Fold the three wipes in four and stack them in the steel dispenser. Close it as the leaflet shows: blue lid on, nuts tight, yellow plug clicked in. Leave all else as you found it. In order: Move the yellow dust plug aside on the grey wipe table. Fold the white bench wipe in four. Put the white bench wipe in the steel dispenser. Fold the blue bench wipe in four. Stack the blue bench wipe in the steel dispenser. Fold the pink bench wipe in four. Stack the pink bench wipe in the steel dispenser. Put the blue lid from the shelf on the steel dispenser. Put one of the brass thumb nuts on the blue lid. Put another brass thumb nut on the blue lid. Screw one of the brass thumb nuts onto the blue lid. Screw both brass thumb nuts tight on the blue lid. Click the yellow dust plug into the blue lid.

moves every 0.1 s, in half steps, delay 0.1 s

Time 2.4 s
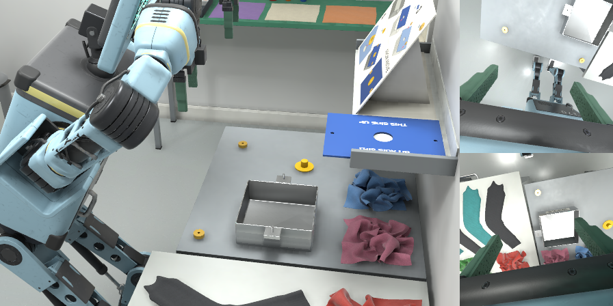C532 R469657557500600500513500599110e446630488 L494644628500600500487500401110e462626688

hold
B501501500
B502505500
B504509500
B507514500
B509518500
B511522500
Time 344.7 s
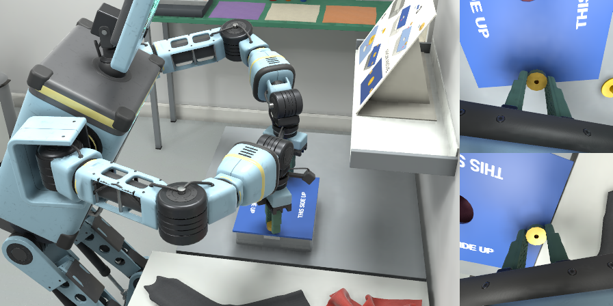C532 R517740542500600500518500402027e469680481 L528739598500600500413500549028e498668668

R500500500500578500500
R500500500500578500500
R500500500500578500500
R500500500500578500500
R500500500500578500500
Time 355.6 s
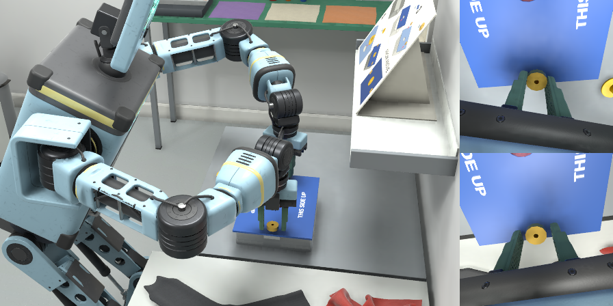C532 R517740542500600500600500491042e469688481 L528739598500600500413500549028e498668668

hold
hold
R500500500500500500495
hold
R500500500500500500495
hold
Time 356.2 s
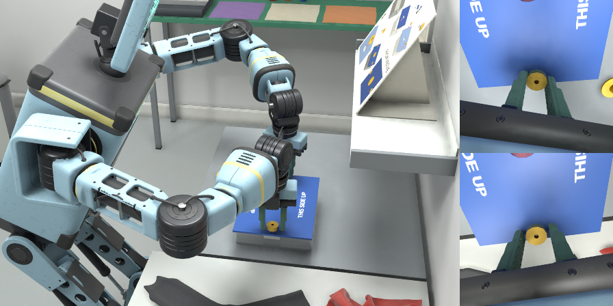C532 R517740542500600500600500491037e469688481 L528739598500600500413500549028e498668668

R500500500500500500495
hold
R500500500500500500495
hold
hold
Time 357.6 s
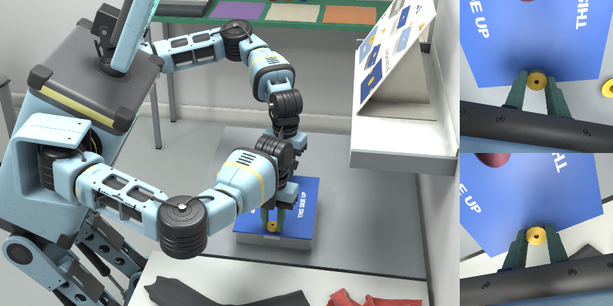C532 R517740542500600500586500449027e469689481 L528739598500600500413500549028e498668668

R500500500500578500500
R500500500500578500500
R501500498500578500500
R501500498500580500500
R501500498500580500500
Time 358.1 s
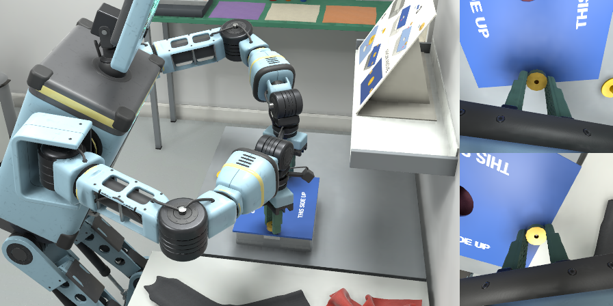C532 R517740542500600500528500404027e469691481 L528739598500600500413500549028e498668668

R500500500500578500500
R500500500500578500500
R500500500500580500500
R500500500500580500500
R500500500500578500500
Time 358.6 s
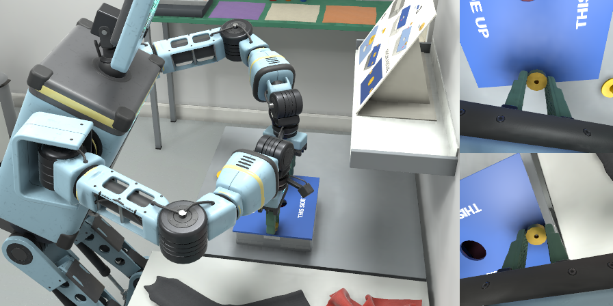C532 R517740542500600500455500410027e469692482 L528739598500600500413500549028e498668668

R500500500500578500500
R500500500500578500500
R500500500500578500500
R500500500500580500500
R500500500500580500500
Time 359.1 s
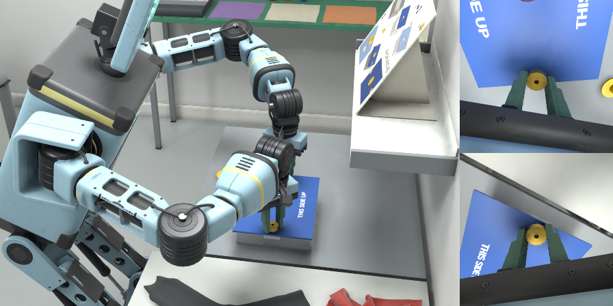C532 R517740542500600500407500464027e468694482 L528739598500600500413500549028e498668668

R500500500500578500500
R500500500500566500500
R500500500500536500500
hold
hold
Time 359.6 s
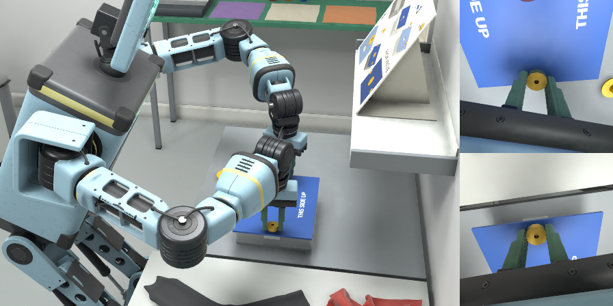C532 R516740542500600500400500509027e468696482 L528739598500600500413500549028e498668668

R500500500500500500515
hold
hold
hold
hold
R500500500500484500500
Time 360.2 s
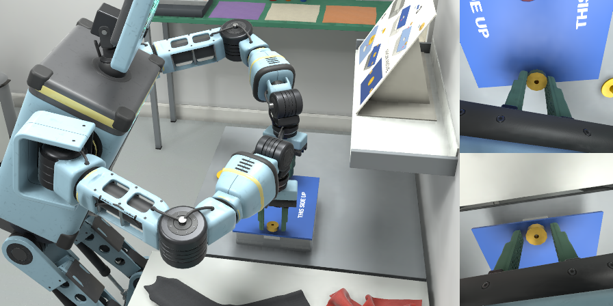C532 R516740542500600500400500509042e468696482 L528739598500600500413500549028e498668668

R500500500500446500500
R500500500500414500500
R500500500500404500500
R500500500500402500500
R498500499500402500500
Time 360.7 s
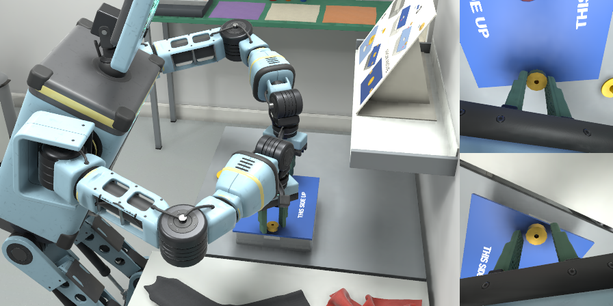C532 R517740542500600500420500440042e469694482 L528739598500600500413500549028e498668668

R498500499500402500500
R500500500500400500500
R502500501500400500500
R502500501500402500500
R500500500500402500500
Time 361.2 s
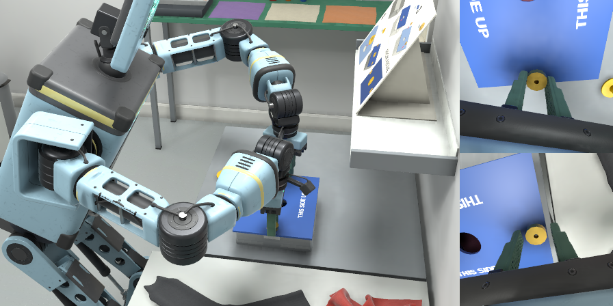C532 R517740542500600500492500400042e469693482 L528739598500600500413500549028e498668668

R500500500500402500500
R500500500500402500500
R500500500500402500500
R500500500500402500500
R500500500500400500500
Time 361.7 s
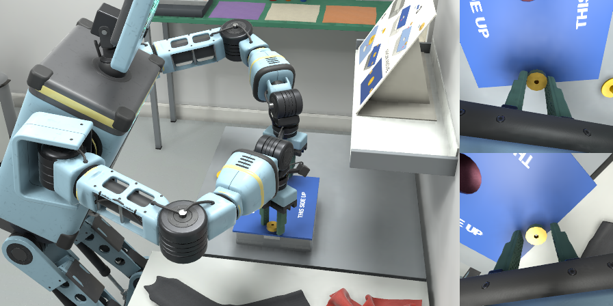C532 R517740542500600499575500434042e469692482 L528739598500600500413500549028e498668668

R500500500500400500500
R500500500500424500500
R498500499500464500500
hold
R500500500
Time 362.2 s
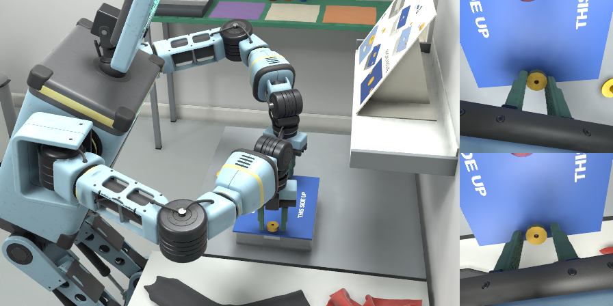C532 R516740542501600500600499491042e469691481 L528739598500600500413500549028e498668668

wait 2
R500500500500500500495
hold
R500500500500500500495
R500500500500500500495
R500500500500500500495
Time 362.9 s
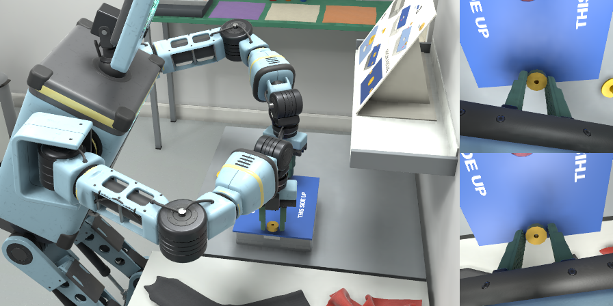C532 R517740542501600500600499491035e469691481 L528739598500600500413500549028e498668668

R500500500500500500495
R500500500500500500495
R500500500500500500495
hold
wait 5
R500500500500518500500
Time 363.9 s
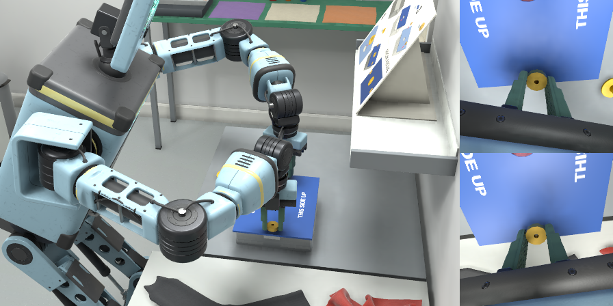C532 R516740542501600500600499491027e469691481 L528739598500600500413500549028e498668668

R500500500500550500500
R500500500500572500500
R500500500500578500500
R500500500500578500500
R500500500500578500500
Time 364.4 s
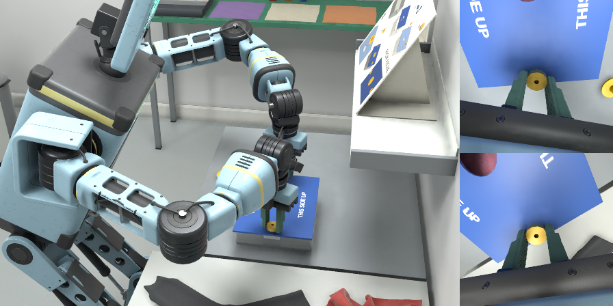C532 R516740542500600499576500435027e469693482 L528739598500600500413500549028e498668668

R500500500500580500500
R500500500500580500500
R500500500500578500500
R500500500500578500500
R500500500500580500500
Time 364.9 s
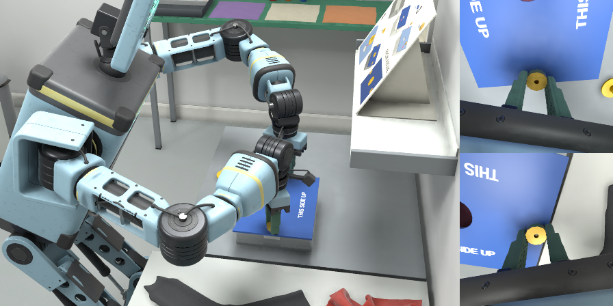C532 R516740542500600500511500401027e469694482 L528739598500600500413500549028e498668668

R500500500500580500500
R500500500500578500500
R500500500500578500500
R500500500500578500500
R500500500500578500500
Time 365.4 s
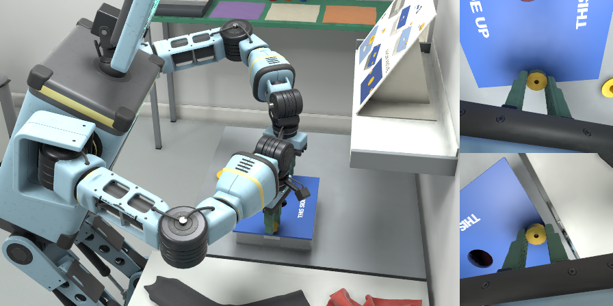C532 R516740542499600500441500420027e468697483 L528739598500600500413500549028e498668668

R500500500500580500500
R500500500500580500500
R500500500500578500500
R500500500500578500500
R500500500500580500500
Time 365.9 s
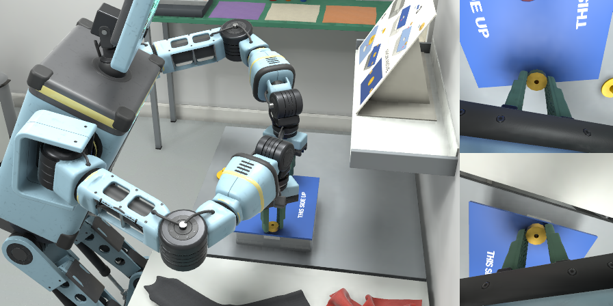C532 R516740542499600500403499474027e468699483 L528739598500600500413500549028e498668668

R501500498500562500500
R501500498500528500500
hold
hold
R500500500500500500515
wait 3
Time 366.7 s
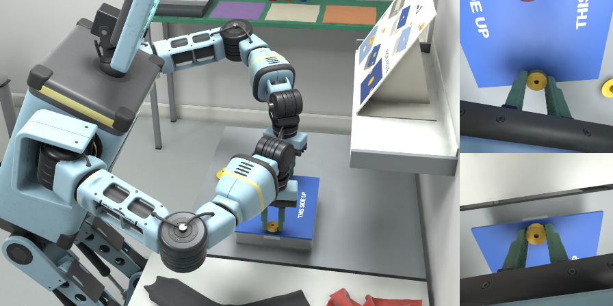C532 R517740542499600501400499509027e468700483 L528739598500600500413500549028e498668668

hold
hold
hold
hold
R500500500500478500500
R500500500500438500500
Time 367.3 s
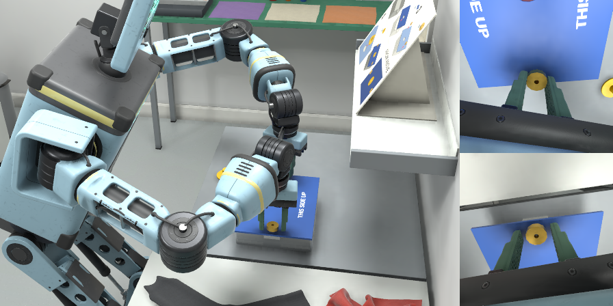C532 R517740542499600501400499509042e468700483 L528739598500600500413500549028e498668668

R500500500500410500500
R498500499500402500500
R500500500500402500500
R500500500500402500500
R500500500500402500500
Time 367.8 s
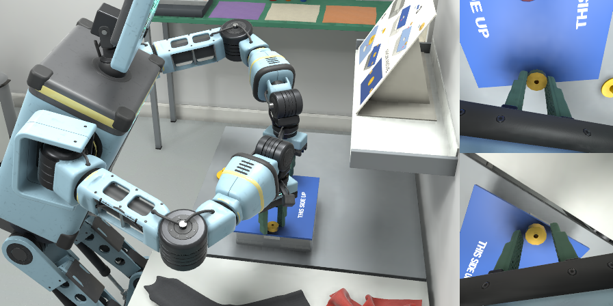C532 R516740542499600500422499437042e468698483 L528739598500600500413500549028e498668668

R500500500500402500500
R500500500500400500500
R500500500500400500500
R500500500500402500500
R500500500500402500500
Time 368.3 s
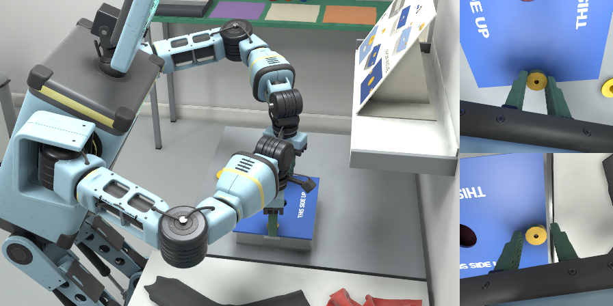C532 R516740542499600499514499401042e469695482 L528739598500600500413500549028e498668668

R500500500500402500500
R500500500500402500500
R500500500500402500500
R502500499500400500500
R502500499500402500500
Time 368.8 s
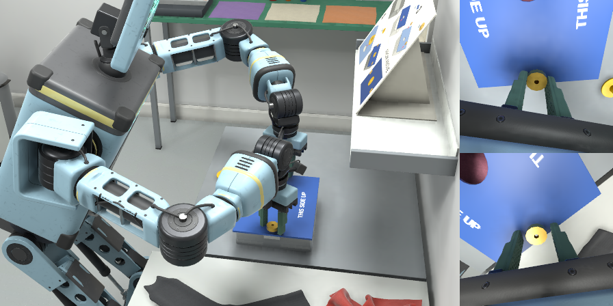C532 R517740542500600499588499452042e469694482 L528739598500600500413500549028e498668668

R500498500500432500500
R498498501500472500500
R498500499500494500500
hold
hold
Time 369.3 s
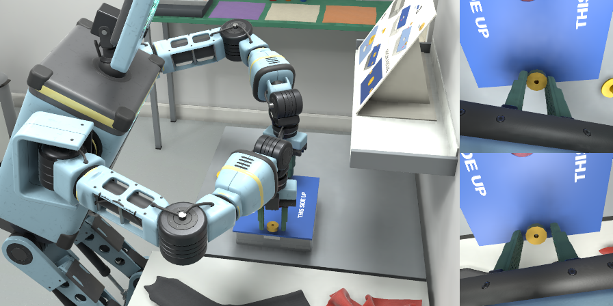C532 R517740542501600499600499491042e468693482 L528739598500600500413500549028e498668668

R500500500500500500495
hold
R499500502500500500495
hold
R500500500500500500495
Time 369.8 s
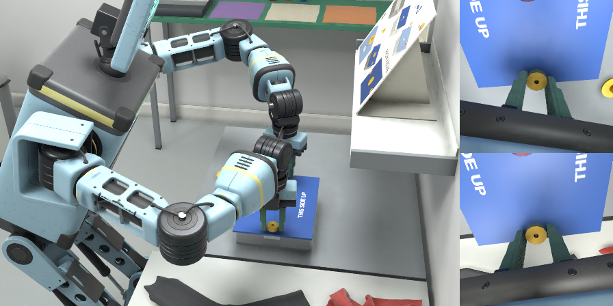C532 R517740542501600499600499491032e468693482 L528739598500600500413500549028e498668668

hold
R500500500500500500495
hold
hold
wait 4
R500500500500510500500
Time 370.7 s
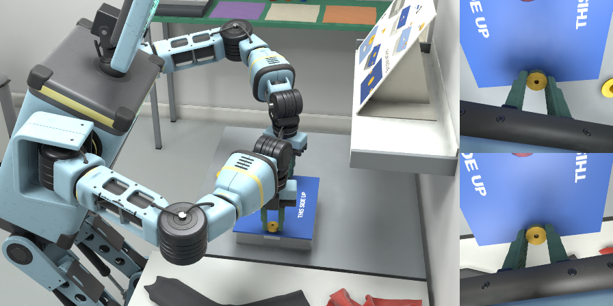C532 R517740542501600499600499491027e469693482 L528739598500600500413500549028e498668668

R500500500500540500500
R500500500500568500500
R500500500500578500500
R500500500500578500500
R500500500500578500500
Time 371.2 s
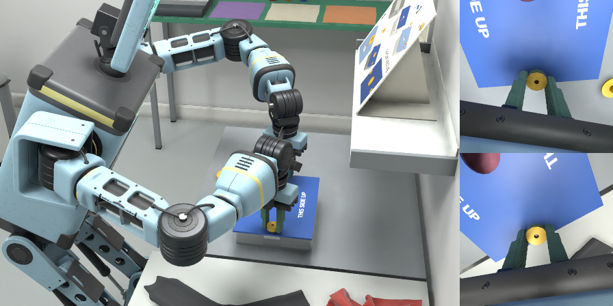C532 R517740542500600499579499438027e469695482 L528739598500600500413500549028e498668668

R500500500500578500500
R500500500500580500500
R500500500500580500500
R500500500500578500500
R500500500500578500500
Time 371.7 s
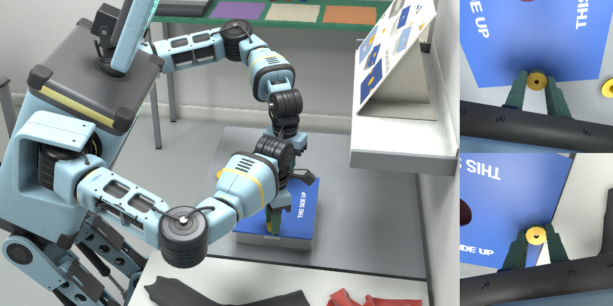C532 R517740542499600499523499403027e469696483 L528739598500600500413500549028e498668668

R500500500500580500500
R500500500500580500500
R500500500500578500500
R500500500500578500500
R500500500500578500500
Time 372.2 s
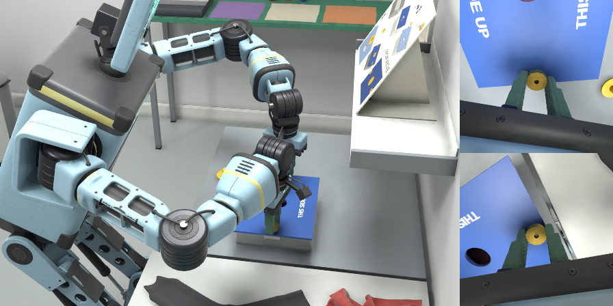C532 R517740542499600500451499413027e469699483 L528739598500600500413500549028e498668668

R500500500500580500500
R500500500500580500500
R500500500500578500500
R501500498500578500500
R501500498500578500500
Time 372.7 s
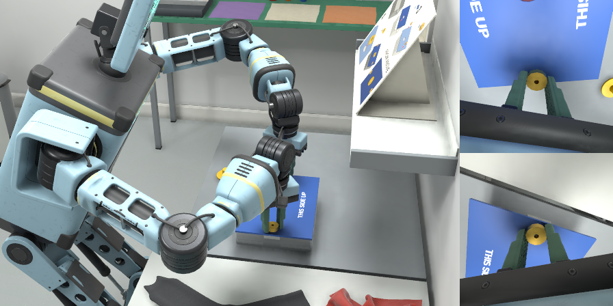C532 R516740542499600501405499470027e468701484 L528739598500600500413500549028e498668668

R501500498500570500500
R501500498500540500500
hold
hold
R500500500500500500515
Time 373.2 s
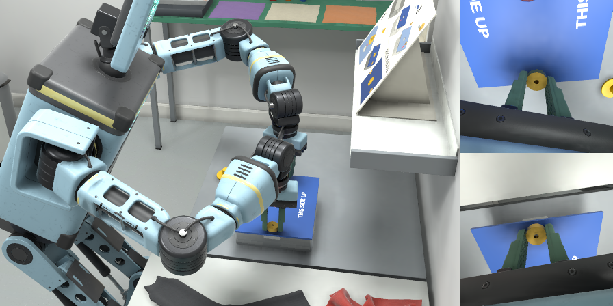C532 R516740542499600501400499509027e468703484 L528739598500600500413500549028e498668668

hold
hold
hold
hold
R500500500500488500500
R500500500500450500500
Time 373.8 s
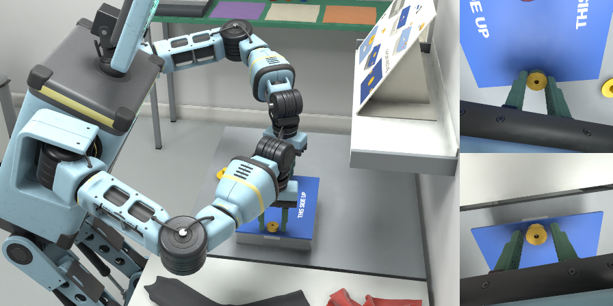C532 R516740542499600501400499508042e468703484 L528739598500600500413500549028e498668668

R500500500500416500500
R498500499500404500500
R498500499500402500500
R500500500500400500500
R501500498500402500500
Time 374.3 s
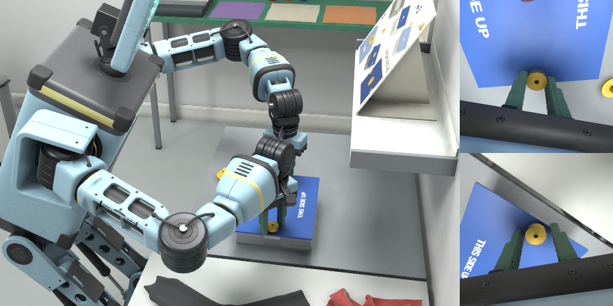C532 R516740542499600500431499427042e468700484 L528739598500600500413500549028e498668668

R501500498500402500500
R500500500500402500500
R500500500500402500500
R500500500500400500500
R500500500500400500500
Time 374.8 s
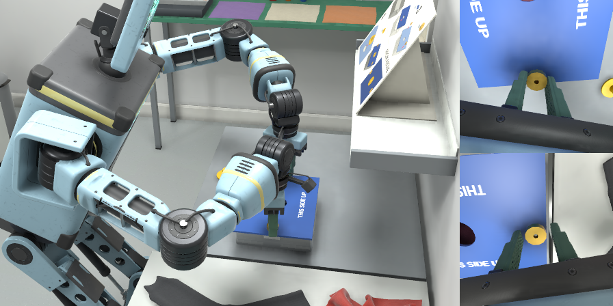C532 R516740542499600499508499400042e469698483 L528739598500600500413500549028e498668668

R502498501500402500500
R502500501500402500500
R499500502500402500500
R499500502500402500500
R500500500500400500500
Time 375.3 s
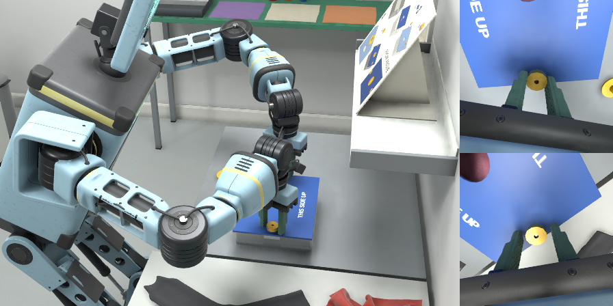C532 R517740542501600499589499455042e469695482 L528739598500600500413500549028e498668668

R500500500500420500500
R500500500500460500500
hold
hold
R500500500500500500500
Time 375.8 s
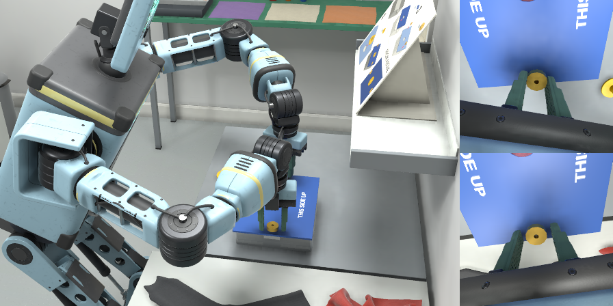C532 R517740542501600499600499491042e469695482 L528739598500600500413500549028e498668668

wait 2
R500500500500500500495
hold
R500500500500500500495
R500500500500500500495
R500500500500500500495
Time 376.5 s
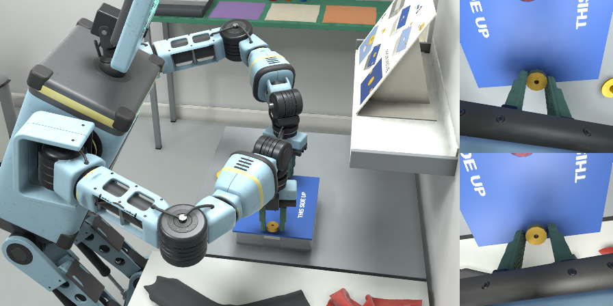C532 R517740542501600499600499491032e468695482 L528739598500600500413500549028e498668668

R500500500500500500495
R500500500500500500495
R500500500500500500495
hold
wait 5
R500500500500516500500
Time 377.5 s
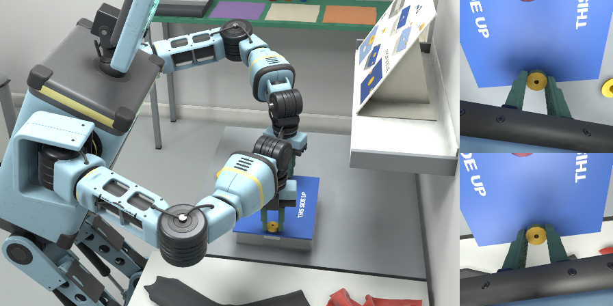C532 R517740542501600499600499491027e468695482 L528739598500600500413500549028e498668668

R500500500500548500500
R500500500500570500500
R500500500500578500500
R500500500500578500500
R500500500500578500500
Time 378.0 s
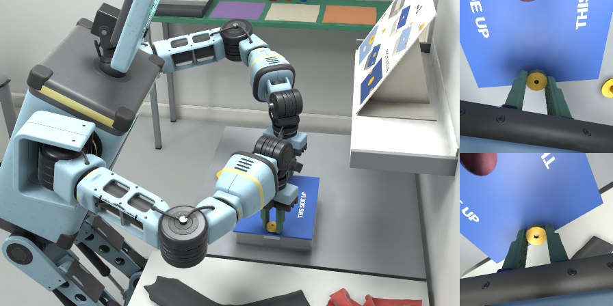C532 R517740542500600499577499436027e469696483 L528739598500600500413500549028e498668668

R500500500500578500500
R500500500500580500500
R500500500500580500500
R500500500500578500500
R500500500500578500500
